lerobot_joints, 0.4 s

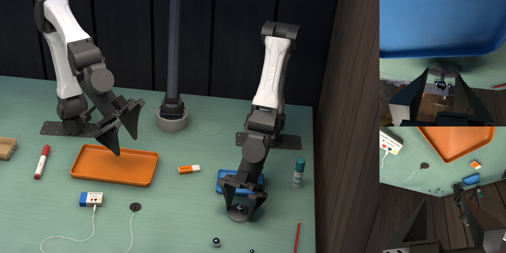R joints 33 -19 121 38 69 -24, 295 -96 152, 31 62 -72, -90 44 0, 75. L joints 12 -4 140 6 80 -12, 379 213 14, 56 -29 -78, 46 89 0, 58. Camera 1489 139 1158, -79 -4 -62, -7 100 2
{"right_j1.pos": 32.6, "right_j2.pos": -19.0, "right_j3.pos": 121.0, "right_j4.pos": 38.4, "right_j5.pos": 68.9, "right_j6.pos": -23.8, "right_grip.pos": 100, "left_j1.pos": 11.9, "left_j2.pos": -3.8, "left_j3.pos": 140.2, "left_j4.pos": 5.9, "left_j5.pos": 80.4, "left_j6.pos": -12.1, "left_grip.pos": 78}

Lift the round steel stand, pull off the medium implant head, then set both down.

{"right_j1.pos": 34.4, "right_j2.pos": -17.9, "right_j3.pos": 122.4, "right_j4.pos": 29.8, "right_j5.pos": 57.7, "right_j6.pos": -26.0, "right_grip.pos": 44, "left_j1.pos": 11.7, "left_j2.pos": -13.2, "left_j3.pos": 137.2, "left_j4.pos": 19.7, "left_j5.pos": 71.7, "left_j6.pos": -19.2, "left_grip.pos": 65}
